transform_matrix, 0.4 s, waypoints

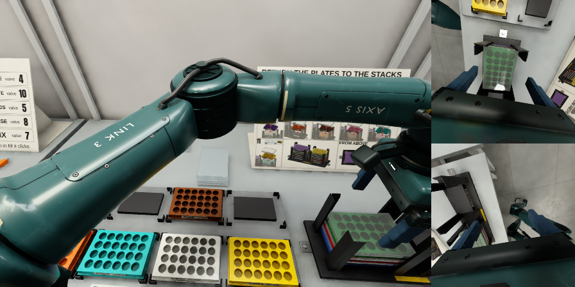R 289 -344 166, 0 1 -100, -95 -30 0, 104. L 402 -160 127, 1 2 -100, 98 21 1, 104. Base. Head 21 39. Camera 109 30 443, 73 27 -62, 35 -94 0
right matrix: 0.302 -0.953 -0.002 0.289 -0.953 -0.302 0.006 -0.344 -0.006 0.000 -1.000 0.166; gripper: 0.104
left matrix: -0.214 0.977 0.009 0.402 0.977 0.213 0.021 -0.160 0.019 0.013 -1.000 0.127; gripper: 0.104
base: 0.000 0.000 0.000
head: 0.359 0.673

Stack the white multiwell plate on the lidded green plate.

right matrix: 0.301 -0.954 -0.002 0.308 -0.953 -0.301 0.006 -0.221 -0.006 0.000 -1.000 0.166
left matrix: 0.096 0.995 0.001 0.439 0.995 -0.096 0.024 -0.058 0.024 -0.001 -1.000 0.179
